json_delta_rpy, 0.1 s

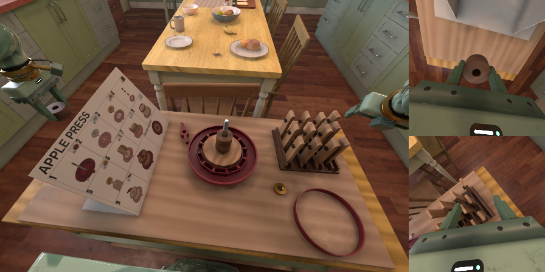R 564 -420 234, 53 -23 -82, -42 -91 -1, 73. L 494 506 233, 1 0 -100, -100 0 -1, 52. Base. Head 7 52. Camera 161 9 597, 62 7 -78, 12 -99 0

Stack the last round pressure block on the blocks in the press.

{"left": {"position": {"x": 6.8, "y": -12.8, "z": 17.6}, "rotation": {"roll": 0.0, "pitch": -0.1, "yaw": -0.9}, "grip": 0.39}}
